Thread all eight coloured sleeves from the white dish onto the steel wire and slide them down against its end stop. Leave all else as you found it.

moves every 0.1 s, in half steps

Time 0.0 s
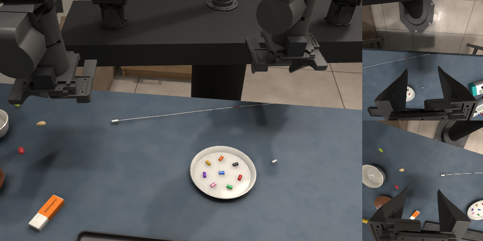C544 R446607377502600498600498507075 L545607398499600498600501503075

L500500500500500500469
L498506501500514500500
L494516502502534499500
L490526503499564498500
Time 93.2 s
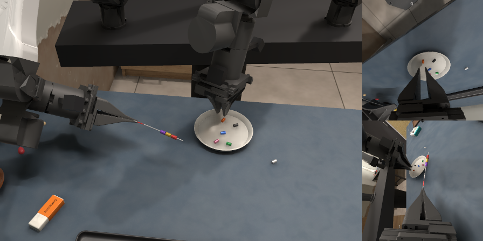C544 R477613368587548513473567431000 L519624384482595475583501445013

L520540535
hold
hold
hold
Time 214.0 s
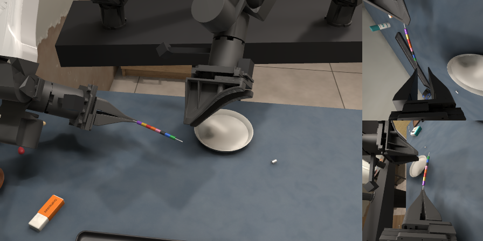C544 R477613368587548513474566430000 L504608362482565426548571551026

L565530642521588414500
L570546651526596408500
L577548656530602407500
L582540654530604409500
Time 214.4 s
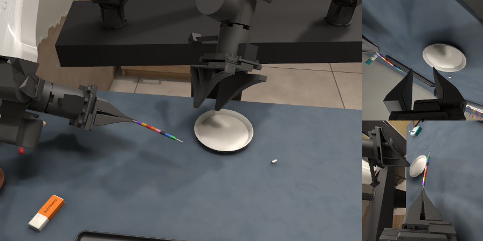C544 R477613368587548513474566430000 L511614379484578439586541530050

L586532639529600418500
L585526619527592428500
L579538596527578440500
L568554576527562450500
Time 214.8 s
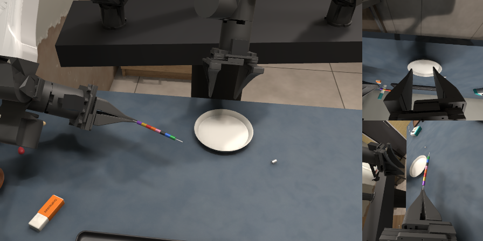C544 R477613368587548513474566430000 L521619393491588453600509497050

L555552556522544464500
L538542541518530475500
hold
hold
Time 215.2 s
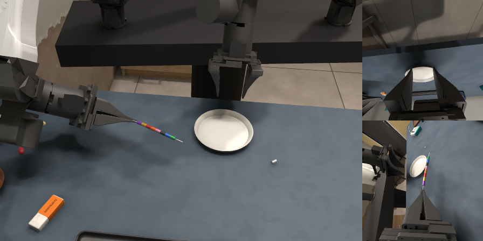C544 R477613368587548513474566430000 L524622396493590457599500485050

hold
hold
hold
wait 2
L514530524511504491500
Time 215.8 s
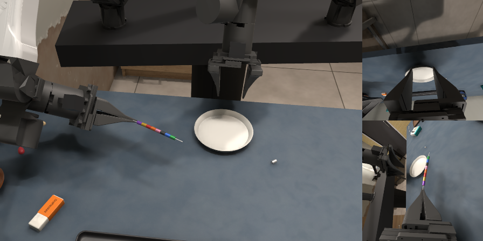C544 R477613368587548513474566430000 L525622396493590457599500484050

L503526513507494492500
L490524503502484493500
L483528498499482496500
L477528490496482498500
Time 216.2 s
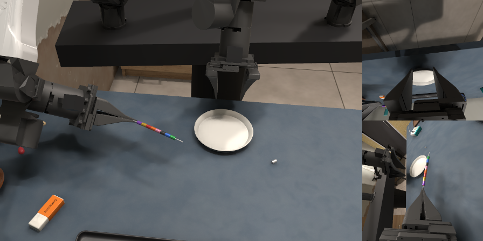C544 R477613368587548513474566430000 L524624396495591458599499486050

L483526488493486501500
L490530488
L494530489
L494530489
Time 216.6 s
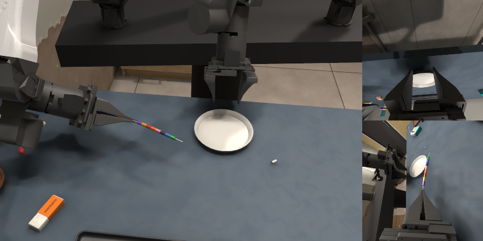C544 R477613368587548513474566430000 L522626396497590457600499491050

L493522482
L494514474
L499514470496498498500
L500512464498500497500
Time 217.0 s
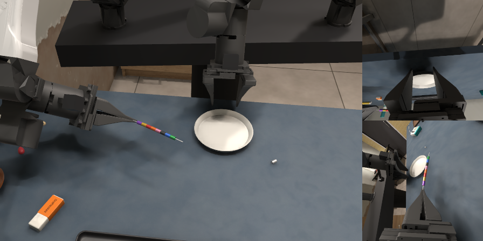C544 R477613368587548513474566430000 L522628395497590457600499491050

L500508459500502497500
L503508456502504496500
L505510455506504495500
L506514459
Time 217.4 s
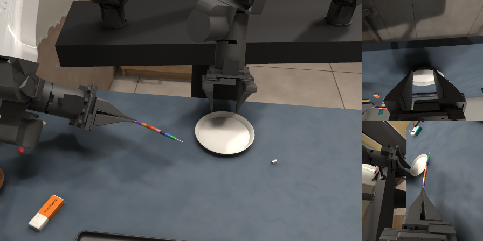C544 R477613368587548513474566430000 L521627388497589455600500492050

L503518459511506494500
L502520455512506496500
L500520449
L502522445512506496500
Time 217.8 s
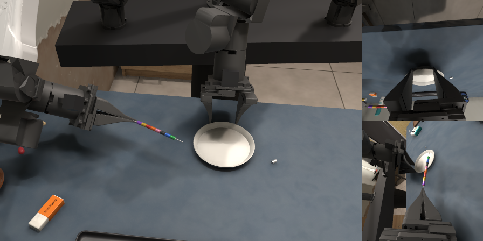C544 R477613368587548513474566430000 L520627379496589455600500492050

L504522448
L507522454
L508522463
L508524468
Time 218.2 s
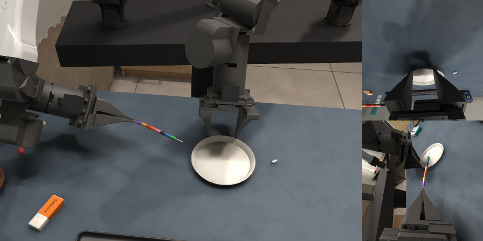C544 R477613368587548513474566430000 L519627370496589455600500492050

L510524474
L511524478
L513524487511504491500
L512520496509504493500
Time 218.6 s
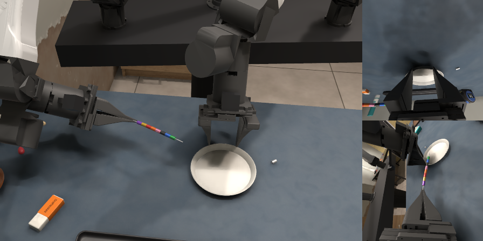C544 R477613368587548513474566430000 L519627365496590456600500491050

L506492513507504497500
L502462537506504501500
L499440560505502503500
L503426580507500505500
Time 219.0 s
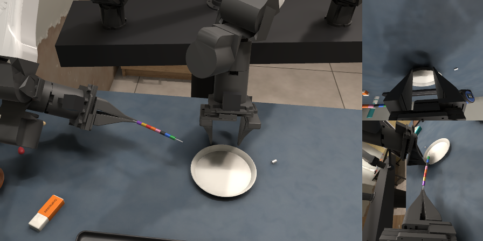C544 R477613368587548513474566430000 L520626368497590457600499490050

L499426572
L490436552
hold
hold
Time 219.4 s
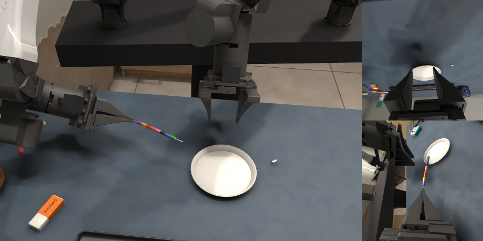C544 R477613368587548513474566430000 L519618373495590456599501490050

L497484490494482515476
L486478460484466528500
L474472429472442548500
L461464400461422567500
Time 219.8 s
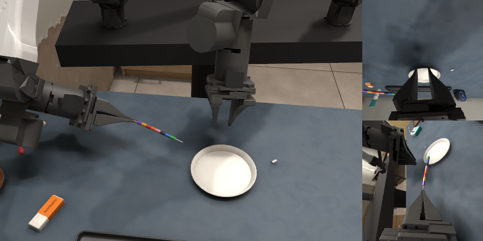C544 R477613368587548513474566430000 L518621372494589454600508502026

L458452380455408582500
L457440373454400590500
L456424371455398600500
L460410376454400606500
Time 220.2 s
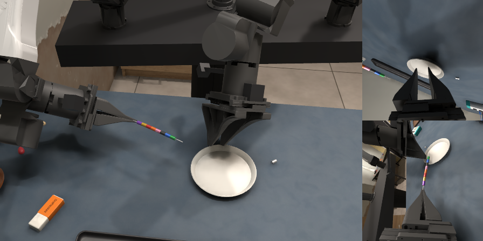C544 R477613368587548513474566430000 L515622359489579439583541538026

L464398385455406607500
L467390398460416604500
L450394425464432590500
L433406454471450572500
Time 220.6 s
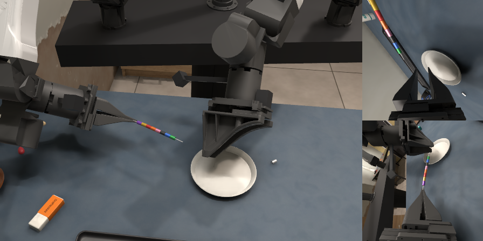C544 R477613368587548513474566430000 L510616349485565426544572554026

L428438486479466547500
L433476513492478525500
L442504523499486511500
L460520517502490503500
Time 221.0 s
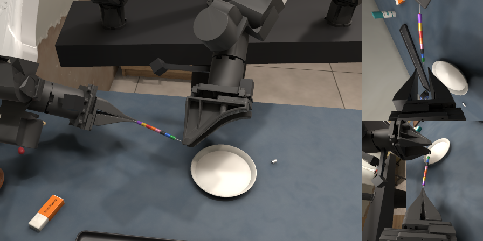C544 R477613368587548513474566430000 L500610351482559421529580553026

L485532507
L502540503
L508528501505492496500
L506506495503494500500
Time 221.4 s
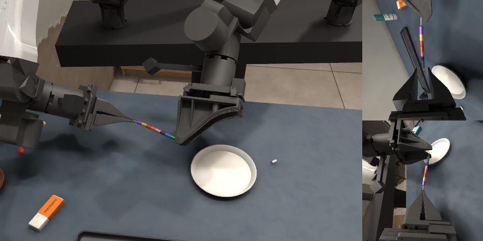C544 R477613368587548513474566430000 L498612352483559422528579554026

L503498495500496503500
L503498495
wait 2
R500500503497498500500 L497502502500506497500
R501498504494496499500 L493506508501512492500
L492508509501514492500
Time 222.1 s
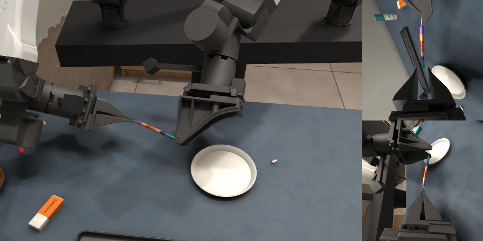C544 R477613368587548513474566430000 L498611352483559421527580554026

R501500502497498500500
hold
L494504505
L497504502500506497500
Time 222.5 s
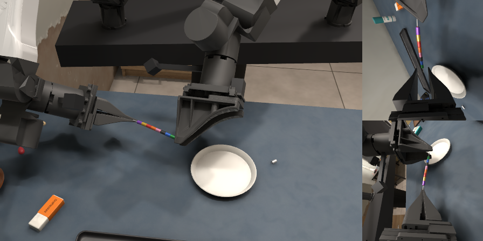C544 R477613369587548513474566429000 L498612352482560422532579553026

L500502500500504497500
L500502500500502497500
L500502500
L500502500500502497500
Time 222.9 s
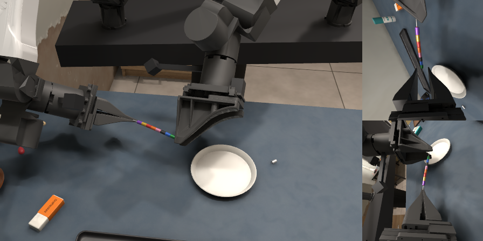C544 R477613369587548513474566429000 L498612352482560422532579553026

hold
hold
hold
hold
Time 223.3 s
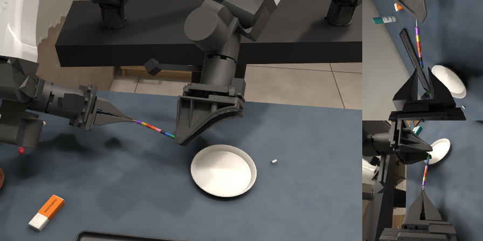C544 R477613369587548513474566429000 L498612352482560422532579553026

hold
L500502500500502497474
hold
hold
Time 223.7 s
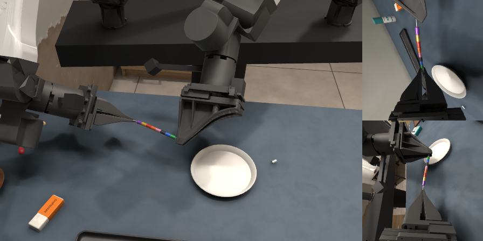C544 R477613369587548513474566429000 L498612352482560422532579553000

hold
hold
hold
hold
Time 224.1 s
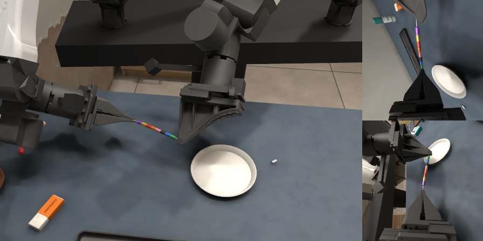C544 R477613369587548513474566429000 L498612352482560422532579553000

hold
R500500500500500500540
R500500500500500500540
R500500500500500500540
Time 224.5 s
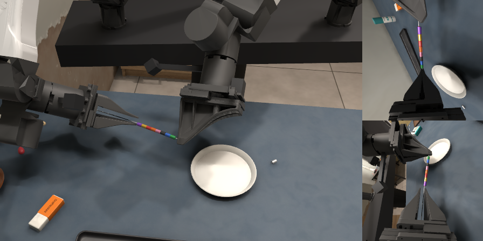C544 R477613369587548513474566429021 L498612352482560422532579553000

R500500500500500500521
hold
hold
hold
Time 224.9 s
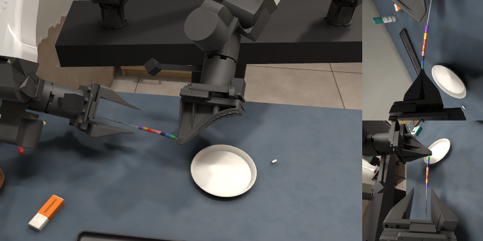C544 R477613369587548513474566429042 L498612352482560422532579553000

hold
R497500500
R488498494501500502500
R477494488
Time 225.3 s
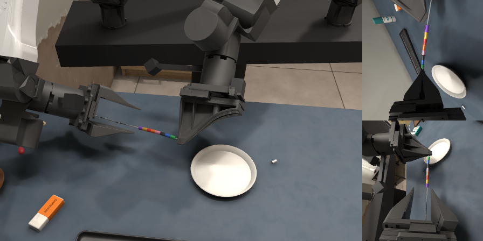C544 R477613369587548513474566429042 L498612352482560422532579553000

R463484476
R448482470503500500500 L501502502499502496500
R445496480507502499500 L509500508498498488500
R453510496513502497500 L518496516498496481500
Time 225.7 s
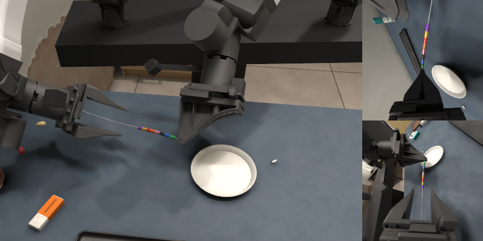C544 R471609362587549509472562427042 L498612352482560422532579552000

R470518511516500497500 L530486525495492471500
L536476535494488464500
L535466544492486461500
L536456545490484462500
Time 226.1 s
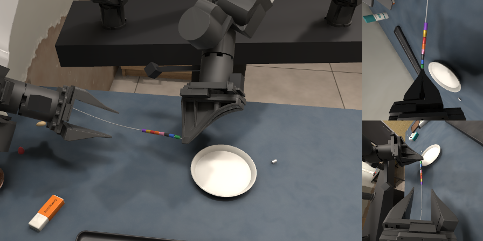C544 R468610363587548509472565430042 L500613356491560421539575553000

L537456542490480465500
L540466537491476463500
L543484535494476464500
L539494530495478465500
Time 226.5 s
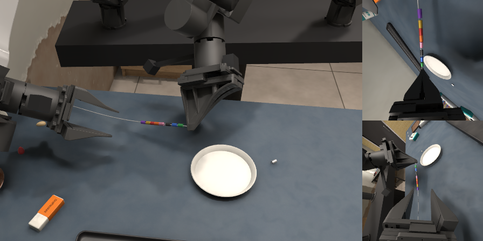C544 R468610363587548510472566430042 L503612362506559419548569554000

L536500525495480468500
L535510521496482470500
L532520518497484471500
L528530516499488473500
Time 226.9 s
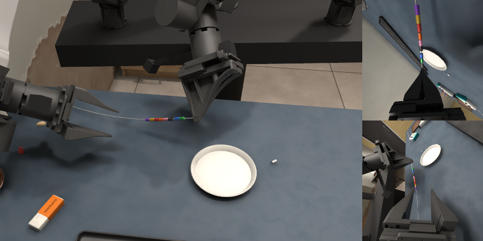C544 R468610363587548510472566430042 L506611366517556419552565556000

hold
hold
hold
hold
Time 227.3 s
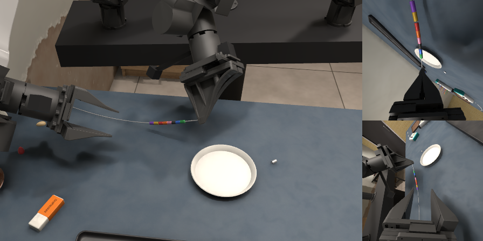C544 R468610363587548510472566430042 L508613367523555420555561557000

hold
hold
hold
hold
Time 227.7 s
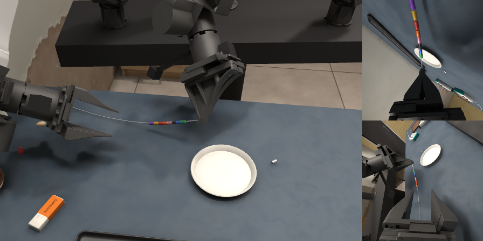C544 R468610363587548510472566430042 L509613367523555420555561557000

hold
hold
hold
hold
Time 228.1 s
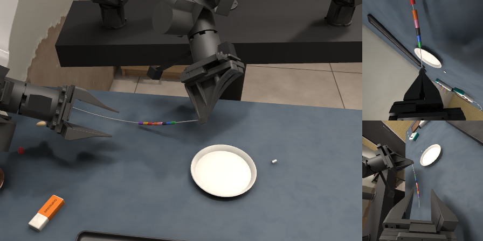C544 R468610363587548510472566430042 L509613367523555420555561557000

hold
hold
hold
hold
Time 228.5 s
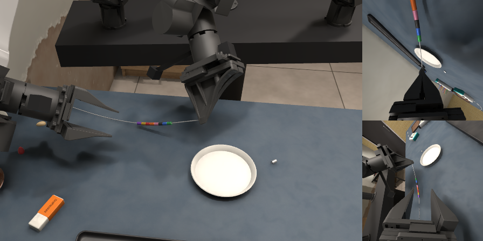C544 R468610363587548510472566430042 L509613367523555420555561557000

hold
hold
hold
hold
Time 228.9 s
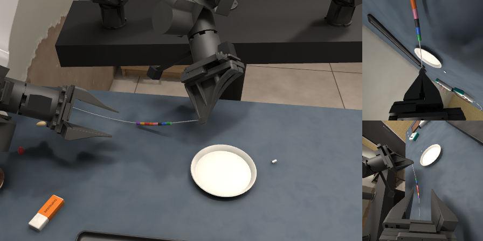C544 R468610363587548510472566430042 L509613367523555420555561557000

hold
hold
hold
hold
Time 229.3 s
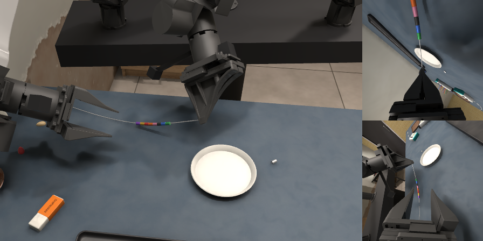C544 R468610363587548510472566430042 L509613367523555420555561557000

hold
hold
hold
hold
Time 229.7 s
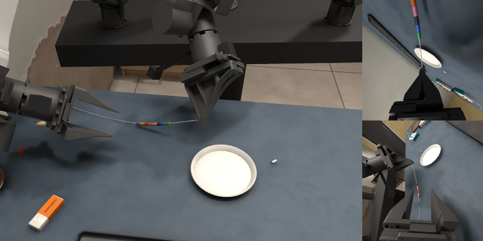C544 R468610363587548510472566430042 L508613367523555420555561557000

L501494502496496495500
L500476500495496497500
L498458501492498499500
L497440502488498502500
